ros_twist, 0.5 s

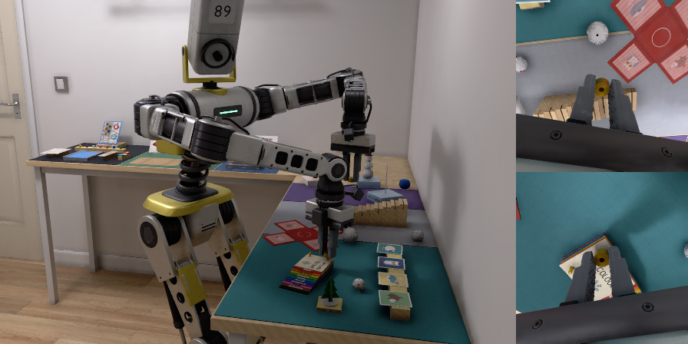R 490 -61 46, 0 0 -100, 99 -15 0, 17. L 429 155 179, 0 0 -100, -99 -13 0, 17. Base. Camera 1053 -1014 512, -62 75 -24, 77 63 0

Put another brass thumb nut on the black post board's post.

right_twist: {linear: {x: 0.000, y: 0.001, z: -0.009}, angular: {x: 0.00, y: 0.00, z: 0.00}}
right_gripper: {position: 0.032}
left_twist: {linear: {x: 0.000, y: 0.000, z: 0.000}, angular: {x: 0.00, y: 0.00, z: 0.00}}
left_gripper: {position: 0.008}
cmd_vel: {linear: {x: 0.000, y: 0.000}, angular: {z: 0.000}}
